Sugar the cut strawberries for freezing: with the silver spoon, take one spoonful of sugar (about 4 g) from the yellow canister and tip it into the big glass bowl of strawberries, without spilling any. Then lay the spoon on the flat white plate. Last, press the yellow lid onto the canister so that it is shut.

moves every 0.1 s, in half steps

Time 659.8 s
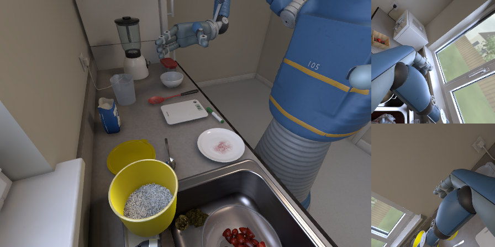C540 R493551441484512402402507517154t526483696i537667699m507668700r478668694e563483583 L555523275404518477474485595153t526517696i537333699m507332700r478331694e705522278

R501498502 L501496502
Ri499500500m500497500
Ri496500500m500469498r500484502
Ri493500499m501430477r500434490
R503496505i491500499m503414440r502406454
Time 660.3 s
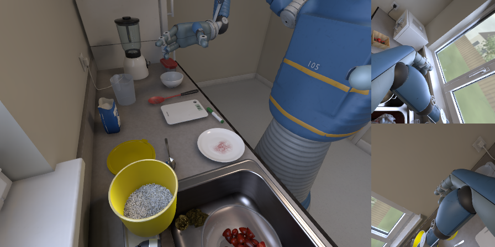C540 R493552441484512402402507517132t526483696i532666698m507614687r478623691e563483583 L554523275404518477474485595153t526517696i537333699m507332700r478331694e705522278

Rm503438433r504420417
Rm503473452r504463426
hold
Rm500498490r500500488
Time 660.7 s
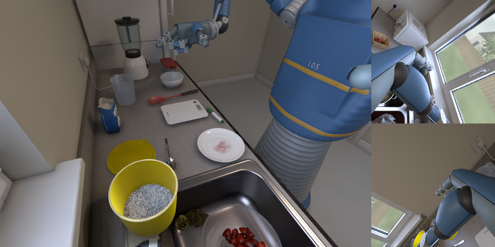C540 R494551441484512402402507517110t526482696i527667697m511570627r482565608e563483584 L555523275404518477474485595153t526517696i537333699m507332700r478331694e705522278

Rm500500492
hold
R501500502 L503500505
R501512502e493518494 L503510505e490510499
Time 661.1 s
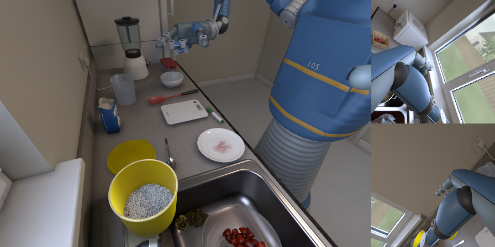C540 R493552441484512402402507517111t526482696i527667697m511570620r481565607e563483583 L555523275404518477474485595153t526517696i537333699m507332700r478331694e705522278

R501528502e494534492 L503528505e490528499
R501548504e491554494 L501546504e490546499
R501564504e487566493 L501562502e492554500
R501564504e487568493 L501562502e492556500
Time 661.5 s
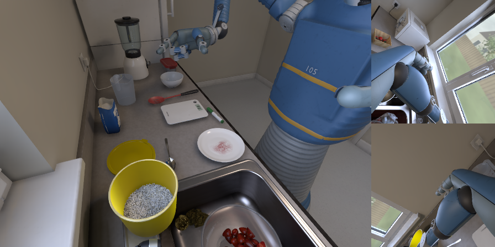C540 R493559441484513402402507517111t526482696i527667697m511570620r481565607e563489583 L555531276404518477474485595153t526517696i537333699m507332700r478331694e705527278

R503560505e489566493 L501560502e494556500
R503554503e493560494 L503552505e492554500
R503554503e494560492 L503552505e492554500
R501554502e494560492 L503552505e492554500
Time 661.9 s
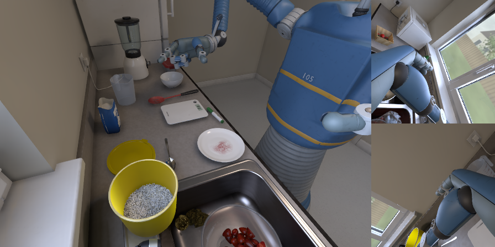C540 R494568441484512402402507517111t526482696i527667697m511570620r481565607e562498583 L555540276404518477474485595153t526517696i537333699m507332700r478331694e705536278

R501554502e494560492 L501554502e490554499
R501554504e496558493 L501552502e490554499
R501546504e499554496 L501544502e490552499
R503532505e501540496 L501530504e490540499
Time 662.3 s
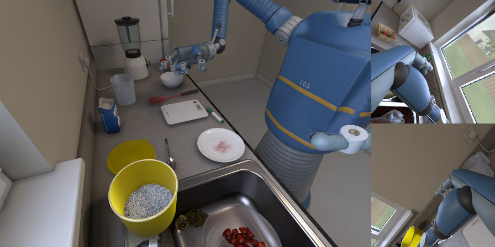C540 R493577441484512402402507517111t526482696i527667697m511570620r481565607e562507583 L555549275404518477474485595153t526517696i537333699m507332700r478331694e705545278

Re501524496
hold
hold
hold
hold
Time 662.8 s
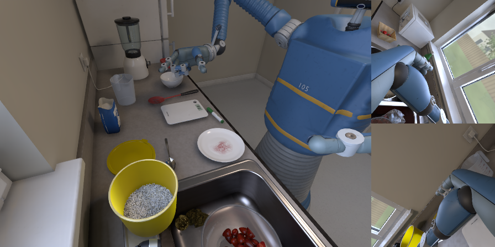C540 R494578441484512402402507517111t526482696i527667697m511570620r481565607e563510584 L554550276404518477474485595153t526517696i537333699m507332700r478331694e705549278

hold
hold
R501498502
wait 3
R497500495505496505500t500507502i500485502 L501496482500498500500
R494502484512492511500t500511502i500481502 L499496456500494500500
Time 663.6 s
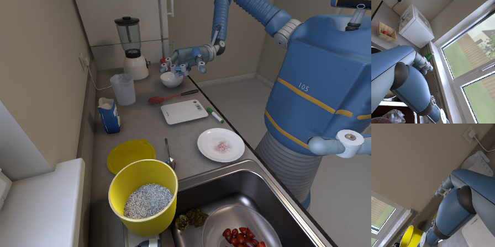C540 R493578441484513402402506517103t527486697i527658699m511570620r481564607e563510583 L554550275404518477474485595153t526517696i537333699m507332700r478331694e705549278

R487504470520488518500t500511501i500483501 L500496419500490500500
R484506459527484524500t500512500i500487500 L507498392500486500500
R480508451530482528500t500510499i500487500 L533496381500482500500
R481508447534478529500t500512500i500487500 L564496382499480502500
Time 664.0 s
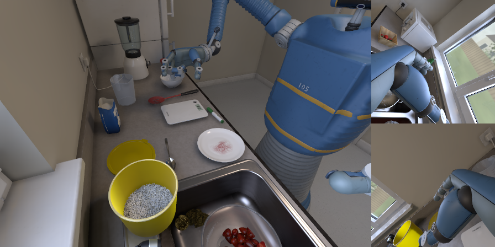C540 R491580434491525404401492508077t527501698i527638700m511570620r481565607e561506577 L555550258406519470468485593153t526517696i537333699m507332700r478331694e707550278

R481508447533478531500t500512500i500487500 L590494393498478501500
R480508449533480531500t500513500i500488500 L601494406498478501500
R480508449533480531500t499512500i500488494 L594494423500478500500
R479510447533480531500t500511500i502488487 L575496441500482500500
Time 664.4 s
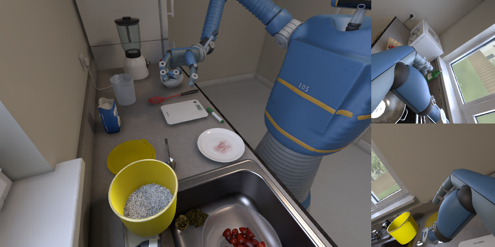C540 R488583426497540409403476493054t526516698i527621696m511570620r481564607e558503568 L570550243410518461458485590153t526517696i537333698m507332700r478331694e717557280

R479508445533480531500t500511500i503488480 L549496463
R480510443535480532500t500510496i503490485
R481508445533480531500t501510491i502490492
R483508448534482529500t502510483i500497498
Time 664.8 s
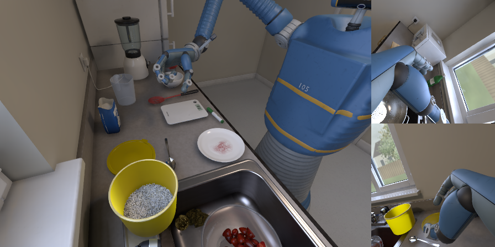C540 R485586417500556417410464476033t528530692i531607678m511570619r481565607e556499558 L574550239411518458455485588153t526517696i537333698m507332700r478331694e721559281

R485508455528484526500t502510482i500495500
R489504462523488523500t501511487
R496502476t500510494i500497500
Rt500501502i500497499m500500499r500500499
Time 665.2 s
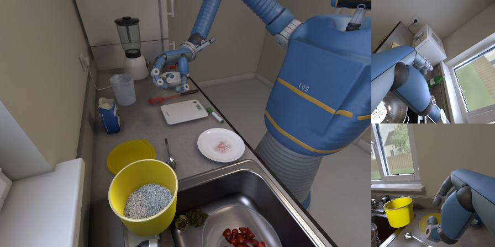C540 R483588411499566425416458465018t529543676i531604679m511570619r481565607e555496549 L574550239411518457454485588153t526517696i537333698m507332700r478331694e720559281

Rt500496501i500500499m500500501r501500500
R501496502499500502500t501499499m500500501r501500500
Ri500501500m500500501r500500501
hold
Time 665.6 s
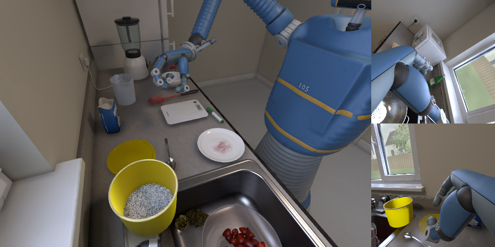C540 R483588411498566425417457465020t529541676i531605678m511570620r482564607e556495548 L574550239411518457454485588153t526517696i537333698m507332700r478331694e720559281

Rt500504500
Rt500506499i500497499m500500498r500500498
Rt501510498i501492498m500499495r500500495
R503496505t500501500i500499500m500501500r500500499 L503492505
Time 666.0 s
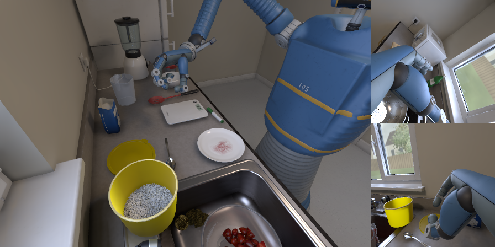C540 R483588411498566425417457465010t530549675i532600677m511569617r482565604e556495548 L574550239411518457454485588153t526517696i537333698m507332700r478331694e720559281

R502494507i500503501m500500502r500500502 L502490507
Rm500501503
L503492505
R503496505
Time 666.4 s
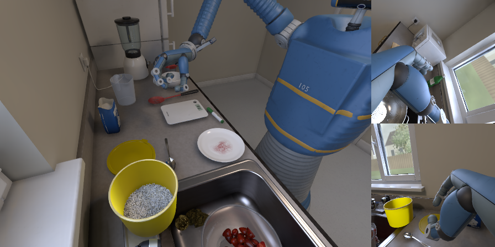C540 R483588412498566425417457465016t530546676i532604678m511570619r482565607e556495548 L574549239411518457454485588153t526517696i537333698m507332700r478331694e720559281

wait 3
R501498502
R504500499502500499500
R508506492505498497500
R513514481507494496500e489506472
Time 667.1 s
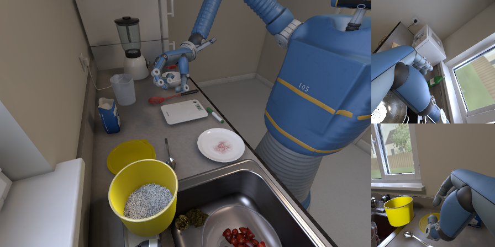C540 R483588411499567426417458464016t530546676i532604678m511570619r482565607e556495548 L574549239411518457454485588153t526517696i537333698m507332700r478331694e720559281

R518524472512492493500e484510465
R522534462517488492500e482514458
R526540457520488489500e479516453
R529548454524488488500e479518447
